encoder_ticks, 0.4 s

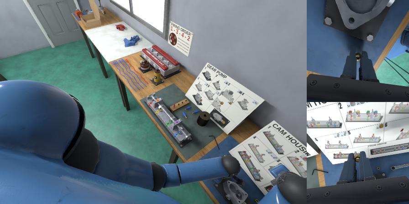R joints 12 -6 140 -12 -96 -163, 449 -342 248, 55 -33 -77, -55 -84 -3, 12. L joints -51 20 74 0 -94 126, 382 -156 25, 0 0 -100, -97 25 0, 12. Torso joints 776. Base. Camera 95 38 846, 54 32 -78, 51 -86 0
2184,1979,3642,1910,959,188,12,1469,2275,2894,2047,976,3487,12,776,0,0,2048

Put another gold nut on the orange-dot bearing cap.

2115,2053,3626,1985,848,217,0,1508,2258,3000,2081,901,3517,0,776,0,0,2048
